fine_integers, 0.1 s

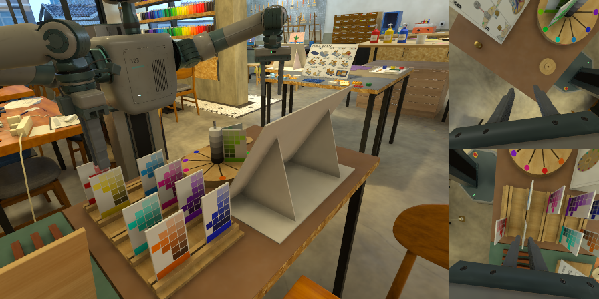R 505 -379 169, 0 0 -100, 100 -1 0, 21. L 503 303 190, 0 0 -100, -72 -70 0, 52. Base. Camera 1090 -546 431, -65 63 -43, 71 70 -6
50527,-37917,16868,22300,22090,-4,2077,50263,30327,19026,-28940,12208,40,5184,0,0,0

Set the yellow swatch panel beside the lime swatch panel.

50578,-37874,16623,22303,22091,-2,2077,50246,30328,19031,-28941,12209,40,5185,0,-6,1
